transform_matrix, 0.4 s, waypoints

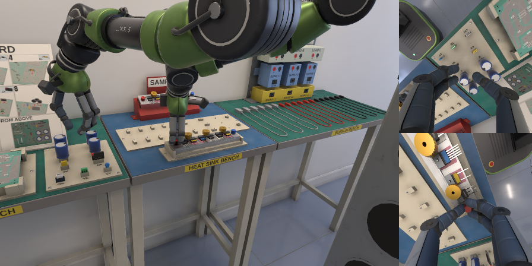R 420 139 43, 0 0 -100, -93 36 0, 1, tips 0 -9 144, 12 9 145, -12 10 145. L 445 392 113, 0 0 -100, 71 70 0, 24, tips 0 21 145, 12 -20 146, -12 -20 146. Base. Camera -191 428 392, 77 -46 -43, -48 -87 7
right matrix: -0.358 -0.934 0.002 0.420 -0.934 0.358 0.002 0.139 -0.003 -0.001 -1.000 0.043; gripper: 0.001; thumb: 0.000 -0.009 0.144; index: 0.012 0.009 0.145; middle: -0.012 0.010 0.145
left matrix: -0.705 0.709 0.004 0.445 0.709 0.705 0.000 0.392 -0.003 0.002 -1.000 0.113; gripper: 0.024; thumb: 0.000 0.021 0.145; index: 0.012 -0.020 0.146; middle: -0.012 -0.020 0.146
base: 0.000 0.000 0.000

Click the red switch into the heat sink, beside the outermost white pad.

right matrix: -0.361 -0.933 -0.002 0.419 -0.933 0.361 0.002 0.139 -0.001 0.003 -1.000 0.048; gripper: 0.000; thumb: 0.000 0.005 0.139; index: 0.012 0.000 0.142; middle: -0.012 0.002 0.142
left matrix: -0.705 0.709 0.003 0.446 0.709 0.705 -0.001 0.392 -0.002 0.001 -1.000 0.113; gripper: 0.023; thumb: 0.000 0.022 0.145; index: 0.012 -0.019 0.146; middle: -0.012 -0.019 0.146
base: 0.001 0.000 0.000
